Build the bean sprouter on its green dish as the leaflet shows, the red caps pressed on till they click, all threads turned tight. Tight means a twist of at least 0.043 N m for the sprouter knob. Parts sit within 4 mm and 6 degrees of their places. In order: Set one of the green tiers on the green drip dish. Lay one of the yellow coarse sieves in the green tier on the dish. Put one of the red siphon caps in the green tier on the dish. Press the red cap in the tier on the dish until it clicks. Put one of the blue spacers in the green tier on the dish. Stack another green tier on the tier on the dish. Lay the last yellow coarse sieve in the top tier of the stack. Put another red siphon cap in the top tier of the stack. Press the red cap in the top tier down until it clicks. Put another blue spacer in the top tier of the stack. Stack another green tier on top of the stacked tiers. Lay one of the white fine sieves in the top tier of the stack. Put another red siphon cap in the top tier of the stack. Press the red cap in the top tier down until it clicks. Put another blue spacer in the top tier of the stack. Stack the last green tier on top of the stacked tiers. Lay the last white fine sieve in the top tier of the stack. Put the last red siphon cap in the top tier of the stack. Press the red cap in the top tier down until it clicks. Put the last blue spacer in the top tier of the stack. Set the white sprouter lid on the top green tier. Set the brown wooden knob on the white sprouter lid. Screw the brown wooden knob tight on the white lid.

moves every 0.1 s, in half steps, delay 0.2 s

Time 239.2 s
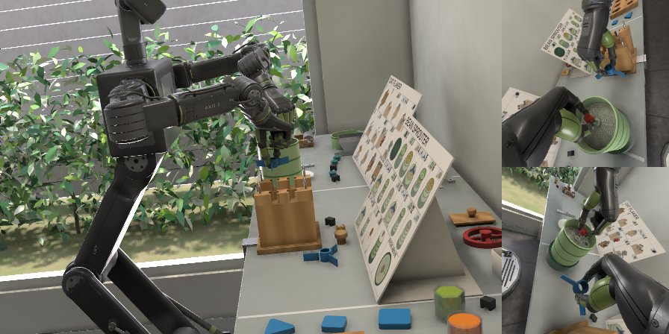C515 R503605661500600500556500583013t515526624i515563626m507545563r490543556l478542551e427557602 L509597699500600500440500580005t515467624i516438625m506456564r490459557l478459552e499551796

hold
L499498502
hold
hold
hold
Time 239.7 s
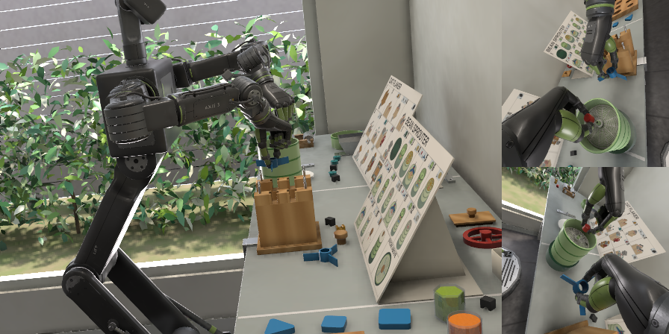C515 R503605661500600500556500583013t515526624i515563626m507545563r490543556l478542551e427557602 L509594699500600500440500580005t515467624i516438625m506455563r490457556l478458551e499550796

hold
L498516503
L496534505
L498534506
L499524504t502491497
L498516503
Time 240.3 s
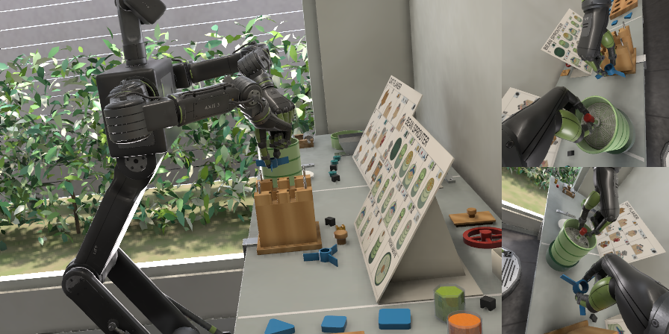C515 R503605661500600500556500583013t515526624i515563626m507545563r490543556l478542551e427557602 L508599699500600500440500580005t515467624i516438625m506455563r490457556l478458551e499552796

L496512502
L498506503
hold
hold
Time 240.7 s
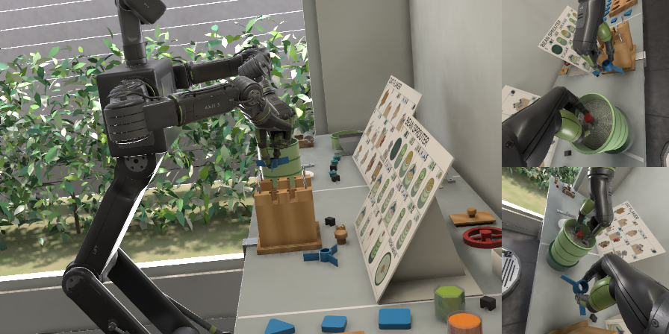C515 R503605661500600500556500583013t515526624i515563626m507545563r490543556l478542551e427557602 L508603699500600500440500580005t516467624i516439625m506455563r490457556l478458551e500555796

hold
L499502502t500495499i500505498
L499504502t499500500i500501500
Lt500502500i500498500
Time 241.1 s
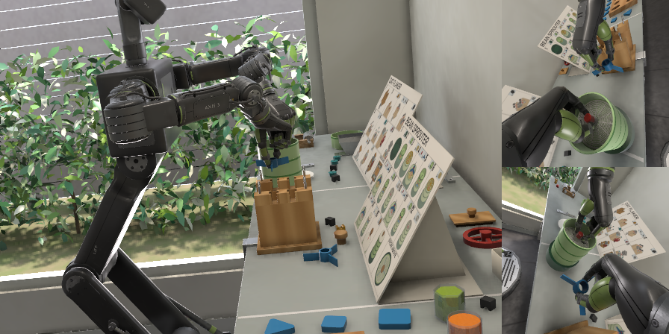C515 R503605661500600500556500583013t515526624i515563626m507545563r490543556l478542551e427557602 L508603699500600500440500580005t516467624i516439625m506455563r490457556l478458551e500555797

L498496503t500504500i500496500
L498486503t500506500i500494500m500500502r500501502l500501501
L499474502m500503504r500503503l500501504e500482497
L498470499m500501506r500502506l500501503e499478494
